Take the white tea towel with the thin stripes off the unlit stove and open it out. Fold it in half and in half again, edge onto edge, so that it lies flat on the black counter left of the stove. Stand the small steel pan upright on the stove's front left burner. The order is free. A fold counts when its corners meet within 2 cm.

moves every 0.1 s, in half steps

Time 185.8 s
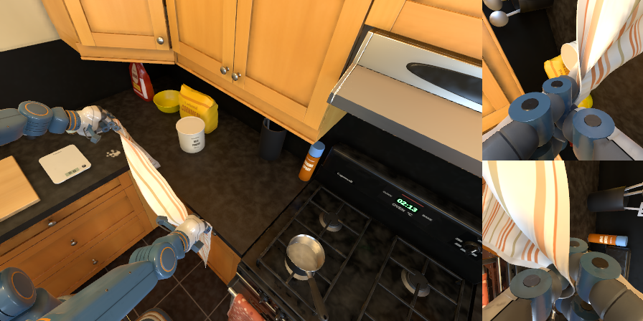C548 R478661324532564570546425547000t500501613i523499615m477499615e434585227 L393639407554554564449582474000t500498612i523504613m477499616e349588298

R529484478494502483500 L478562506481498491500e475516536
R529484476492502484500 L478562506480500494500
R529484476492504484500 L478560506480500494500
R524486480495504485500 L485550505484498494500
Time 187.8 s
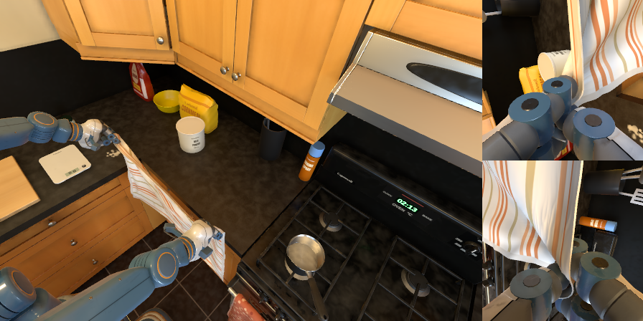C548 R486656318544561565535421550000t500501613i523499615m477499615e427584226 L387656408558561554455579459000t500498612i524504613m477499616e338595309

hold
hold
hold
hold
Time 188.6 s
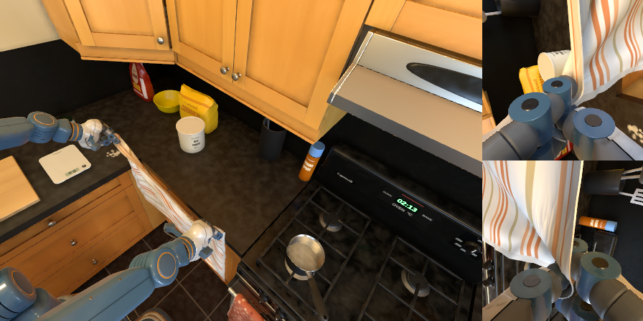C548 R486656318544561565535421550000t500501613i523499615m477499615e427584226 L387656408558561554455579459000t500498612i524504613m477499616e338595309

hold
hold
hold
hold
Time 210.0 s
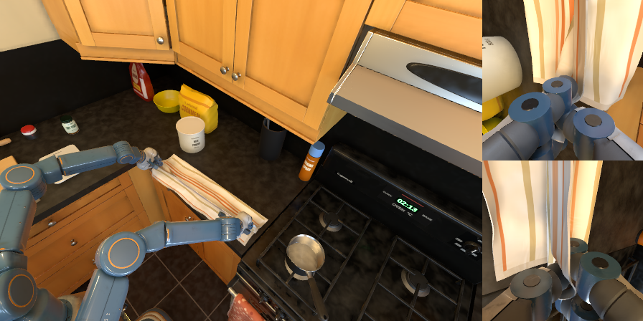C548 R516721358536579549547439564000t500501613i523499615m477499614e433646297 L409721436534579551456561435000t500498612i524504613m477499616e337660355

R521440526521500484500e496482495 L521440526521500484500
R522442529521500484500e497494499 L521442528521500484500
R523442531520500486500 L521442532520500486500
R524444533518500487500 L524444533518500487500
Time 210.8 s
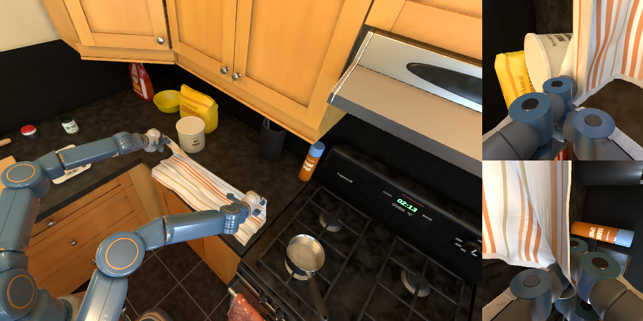C548 R527694372551551569530414541000t500501613i523499614m477499614e435644297 L419694451548550571471586459000t500498612i524504613m477499616e340658355

R512444516515500489500 L511446515515500489500
R507446510514500491500 L507448510514500491500
R503448505514498491500 L505446506514500491500e497488497
R502448504513500490500 L502446504514500491500
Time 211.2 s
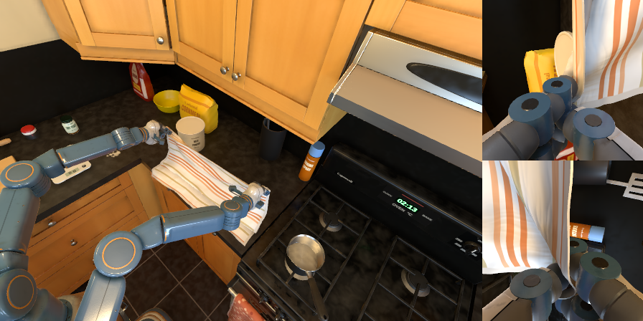C548 R529682375554539574523408531000t500501613i523499614m477499614e434644297 L421682453552539576478592468000t500498612i524504613m477499616e340657355

R503448501511500491500 L501448502513500490500
R501448502512500492500 L499448503511500491500
R501452502512500492500 L499452503510500493500
R500458500509500491500 L500458500511500495500
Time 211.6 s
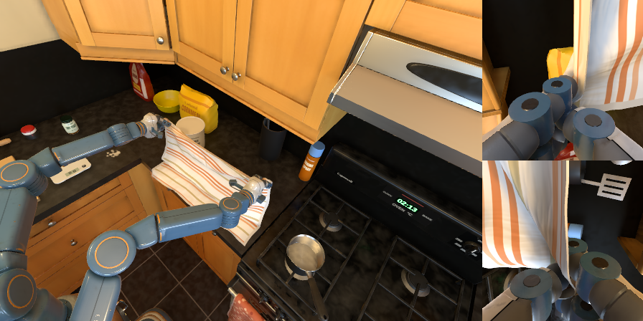C548 R529671375557529577517404523000t500501613i523499614m477499614e431643297 L422671454554529579484596476000t500498612i524504613m477499616e339656355

R502476499 L502476499
L500492500
hold
R499500498
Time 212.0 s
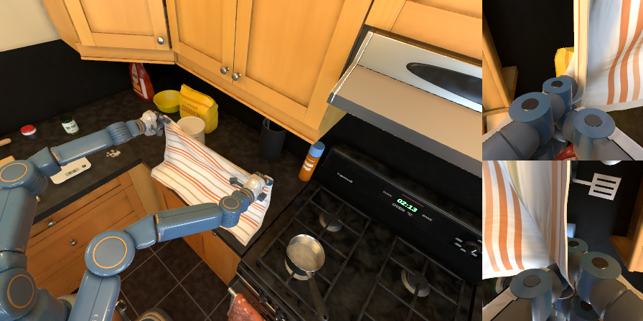C548 R529668375557526578515403521000t500501613i523499614m477499614e431643297 L422668454554526580485597479000t500498612i524504613m477499616e339656355

hold
hold
hold
hold
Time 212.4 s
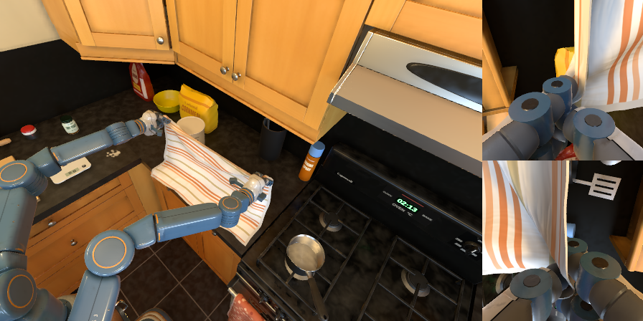C548 R529668375557526578515403521000t500501613i523499614m477499614e430643297 L422668454554526580485597479000t500498612i524504613m477499616e339656355

hold
hold
hold
hold
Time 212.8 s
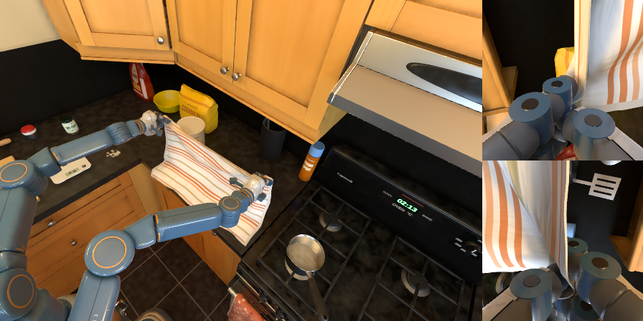C548 R529668375557526578515403521000t500501613i523499614m477499614e431643297 L422668454554526580485597479000t500498612i524504613m477499616e339656355

hold
hold
hold
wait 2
R506508508502500499500 L506508508503502497500
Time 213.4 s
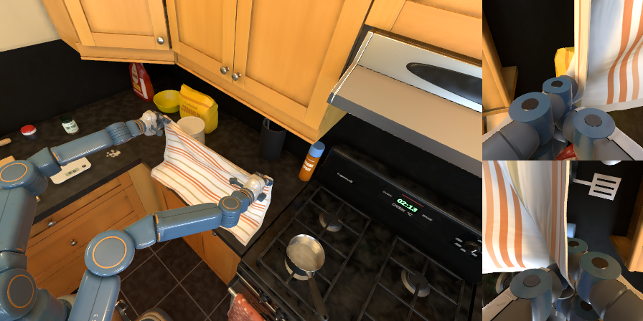C548 R529668375557526578515403521000t500501613i523499614m477499614e431643297 L422668454554526580485597479000t500498612i524504613m477499616e339656355

R513518518 L512518516506506495500
R517524523502500499500 L516524521506508495500
R516522521 L515524522506508495500
R515520517502500499500 L514524520505506496500
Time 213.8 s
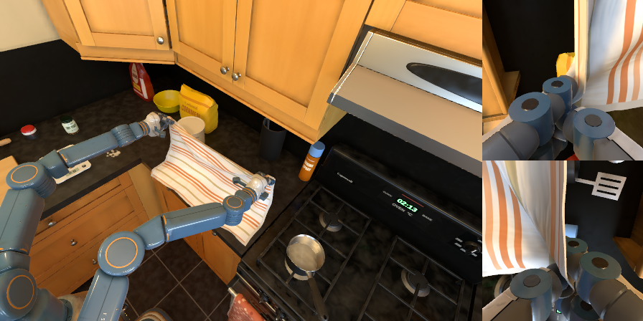C548 R533673380558525578515403520000t500501613i523499614m477499614e436648298 L425673458560520578488598484000t500498612i524504612m477499616e343661356

R513522518 L513522518505506497500
R513524518502500499500 L515524517505506497500
R515524517 L513526518503506497500
R513524518501500497500 L510524517503506497500
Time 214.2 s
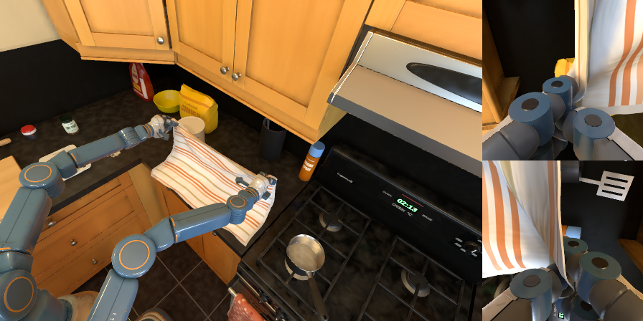C548 R535678384558524578514403519000t500501613i523499614m477499614e441654298 L428678462563517576489599487000t500498612i524504612m477499616e350660358

R512526516 L508520516503504497500e538500507
R510528513 L508526512502504499500e526532508
R508528512 L507530510502504499500e518544505
R506530508 L503532505
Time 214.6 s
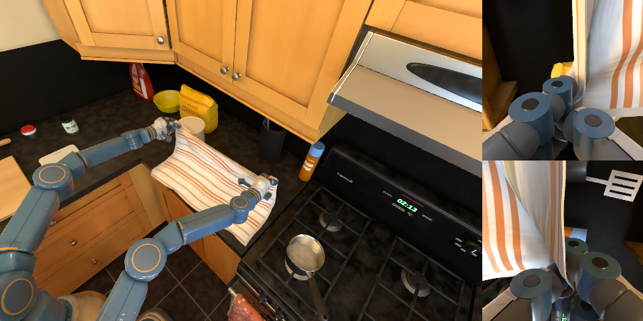C548 R538685388558523578514403519000t500501613i523499614m477499614e446660298 L430685466566514573490599490000t500498612i524504612m477499616e357665359

R507532506502500499500 L501532502
R504530505 L500532500
R501530502 L500530500
R500518500 L498518501
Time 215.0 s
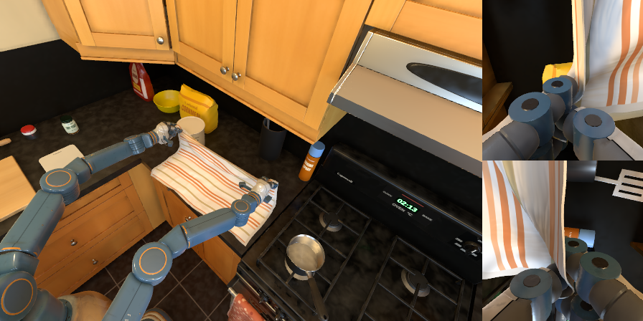C548 R539692389558522578513403518000t500501613i523499614m477499614e448666298 L431692466567514573491599490000t500498612i524504612m477499616e358671359

R500504500
hold
hold
hold
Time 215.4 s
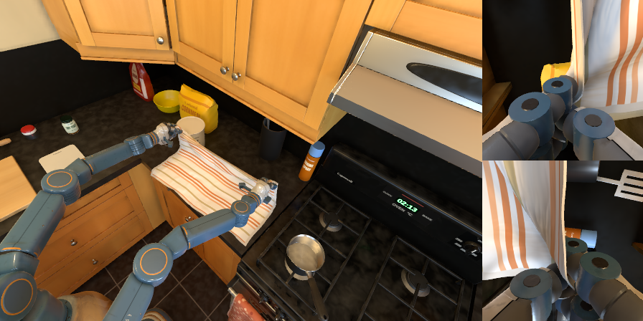C548 R539693389558522578513403518000t500501613i523499614m477499614e449667298 L431693466567514573491599490000t500498612i524504612m477499616e358671359

hold
hold
hold
hold
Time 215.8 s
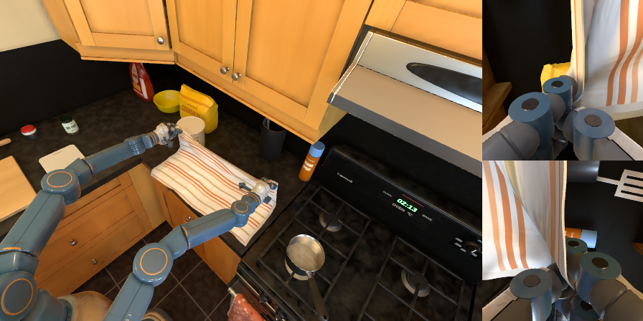C548 R539693389558522578513403518000t500501613i523499614m477499614e449667298 L431693466567514573491599490000t500498612i524504612m477499616e358671359

hold
hold
R491510486497500503500 L492508488497498503500
R482520475494500505500 L484518479493498508500
R477520473492500506500 L480522476489498509500
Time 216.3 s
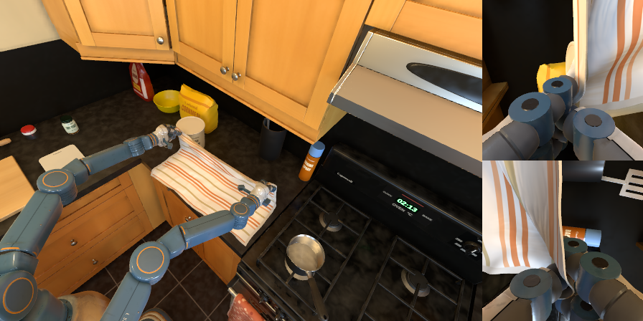C548 R538695386558525578515403520000t500501613i523499614m477499614e445666299 L429695464565518574488598487000t500498612i524504612m477499616e354670359

R479522472492500506500 L480522476489498509500
R482524471494500505500 L482524475491498509500
R480526472494500505500 L482526475491498509500
R479524472492500506500 L480524476489496509500
